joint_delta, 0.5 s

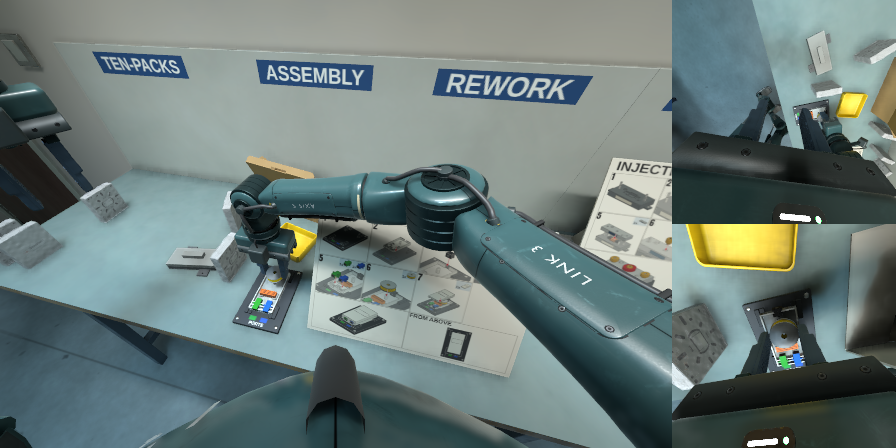R joints 85 -15 -105 56 -86 76 85, 455 141 59, 0 0 -100, -24 -97 0, 39. L joints 117 73 -91 103 -75 112 84, 391 382 325, 1 -1 -100, 77 -64 1, 45. Torso joints 439. Base. Head 0 43. Camera 112 0 523, 73 0 -68, 0 -100 0

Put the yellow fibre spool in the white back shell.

R489490490495490488508498 B500500500
